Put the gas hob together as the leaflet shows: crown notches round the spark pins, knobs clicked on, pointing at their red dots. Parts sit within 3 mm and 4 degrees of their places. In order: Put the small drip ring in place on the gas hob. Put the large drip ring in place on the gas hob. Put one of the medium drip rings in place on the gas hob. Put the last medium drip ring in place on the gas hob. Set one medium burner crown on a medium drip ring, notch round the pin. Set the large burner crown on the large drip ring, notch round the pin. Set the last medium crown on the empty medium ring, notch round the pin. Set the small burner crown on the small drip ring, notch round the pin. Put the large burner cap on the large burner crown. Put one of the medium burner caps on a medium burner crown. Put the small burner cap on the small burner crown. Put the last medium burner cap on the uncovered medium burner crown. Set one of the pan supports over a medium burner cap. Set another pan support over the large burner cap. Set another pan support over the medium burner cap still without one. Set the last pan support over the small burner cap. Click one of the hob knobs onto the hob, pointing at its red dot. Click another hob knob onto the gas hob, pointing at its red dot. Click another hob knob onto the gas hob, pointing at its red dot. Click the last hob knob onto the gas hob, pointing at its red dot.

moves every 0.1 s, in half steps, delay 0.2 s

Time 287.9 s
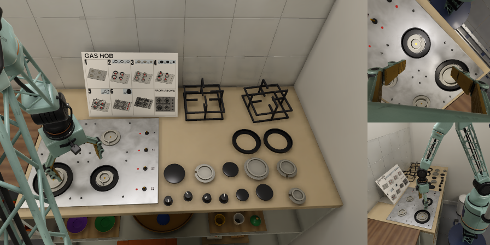C551 R411731381498600500420498440152e428542330

R631502531
R631502531501498493500
R631502531
R631502531501498493500
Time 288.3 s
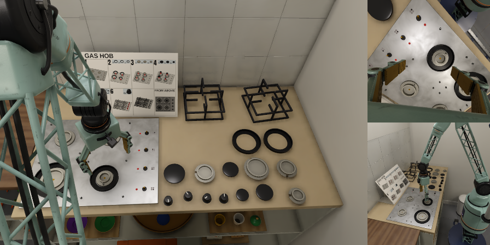C551 R438731388497600500421498439152e445542333

R631502531
R629502533501498493500
R629502533
R631502531499498494500
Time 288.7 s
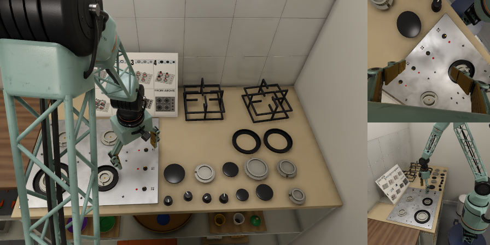C551 R465731395497600500422498438152e461544336

R631500531
R631502531502498494500
R629502530
R632502532501498493500
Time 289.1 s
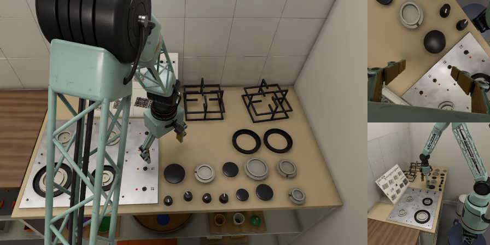C551 R492731402497600499423498436152e476548339

R629504533499498494500
R629502533
R631502531502498494500
R631502534
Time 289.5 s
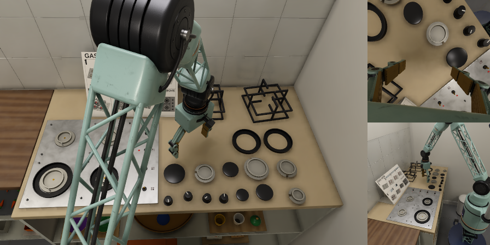C551 R519731408498600499424498435152e491554342

R629504533
R629506533501500496500
R631510531501498496500
R628516531
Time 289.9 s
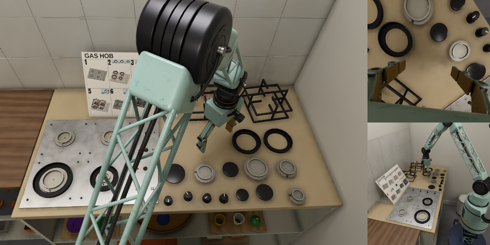C551 R546731415498600500425498434152e506561345

R613524530
R592532525
R560534516
R530530507
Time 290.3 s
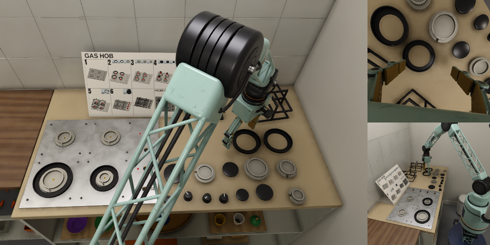C551 R572734421497600499425497433152e521573349

R510518503
hold
hold
hold
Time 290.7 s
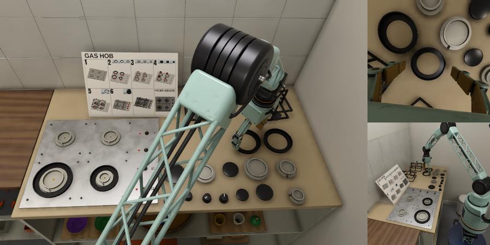C551 R580739424499600500425499434152e527579352

R500512500
R502524501
R502532501
R500528500500500500474
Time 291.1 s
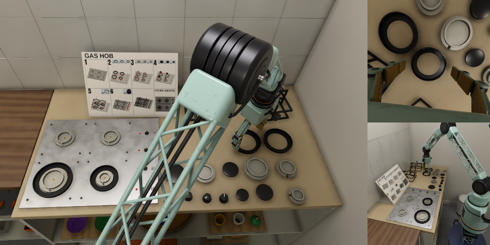C551 R580740424500600500425500434152e526579352

R500518500
hold
R500502500
hold
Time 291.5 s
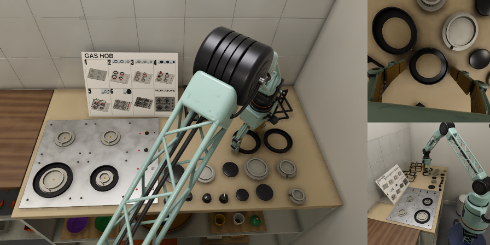C551 R580746424500600500425500434145e528582354

hold
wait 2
R500486500
R494470501
R474448499
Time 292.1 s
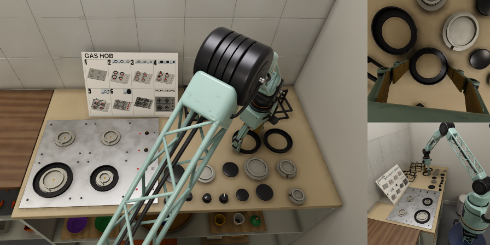C551 R580746424500600500425500434130e528582354

R450438500
R415442499
R387458502
R369476500
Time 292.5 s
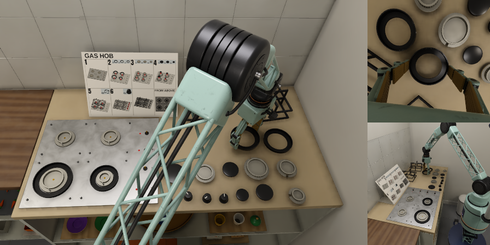C551 R575737424500600501425500434130e523575351

R367486501
R367494501
R365498502
R365500499
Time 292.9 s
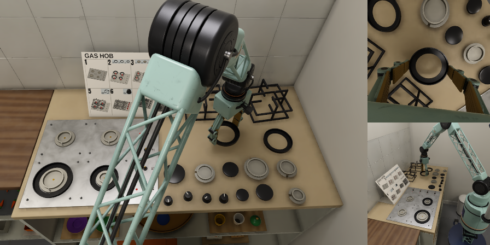C551 R550730424502600501425502434130e506564349

R365500499
R365500499
R365502502
R364500501
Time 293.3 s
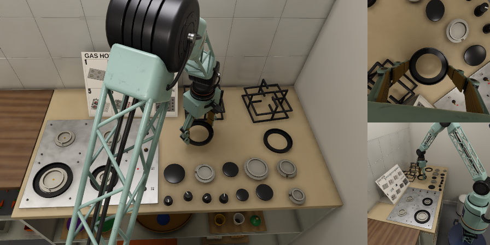C551 R521730423502600501425502434130e490559349

R365500502
R364500501
R364500501
R364500501
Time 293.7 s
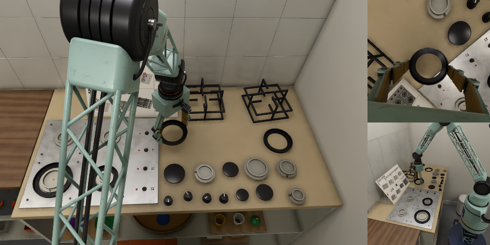C551 R493730423502600500425502434130e474555350

R365500502
R365502502
R364502501
R364502501
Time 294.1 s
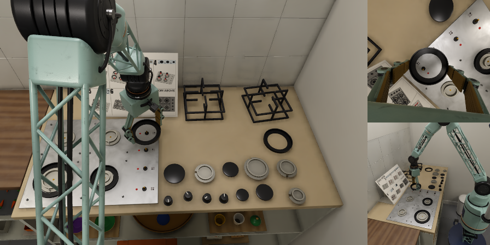C551 R465730423502600500425502434130e458553350

R365500502
R365500502
R362502502
R362502502
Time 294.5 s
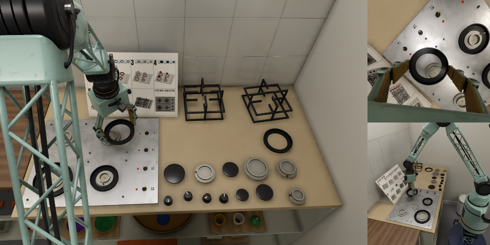C551 R436730423502600500425502434130e442553350

R365502502
R364504501
R365508502
R378512502
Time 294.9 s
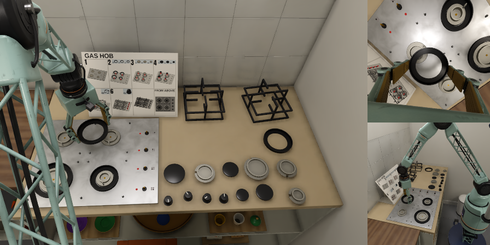C551 R408730423502600500425501434130e426556350

R397516502
R428520502
R459522502
R485514503
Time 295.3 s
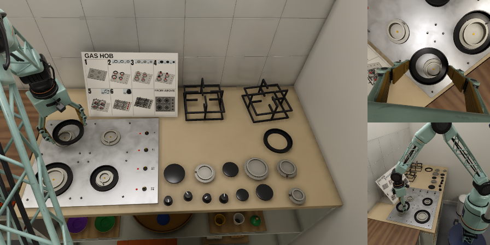C551 R383733423502600500425501434130e411560350

R496504502
hold
hold
R500512500
